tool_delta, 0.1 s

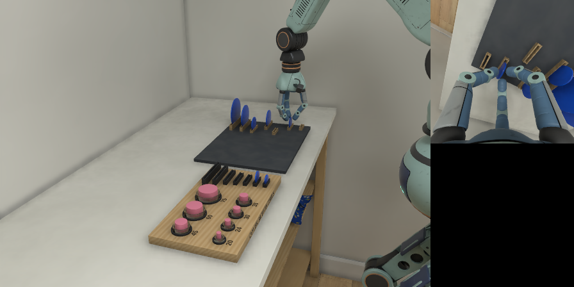R 231 450 1322, 1 100 0, -93 0 37, 16, tips 0 -16 147, 14 8 147, -14 8 147. Base. Camera 504, -2 38 93, 100 4 0

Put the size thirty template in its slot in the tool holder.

R500500506500500500499t500500500i500500500m500500500
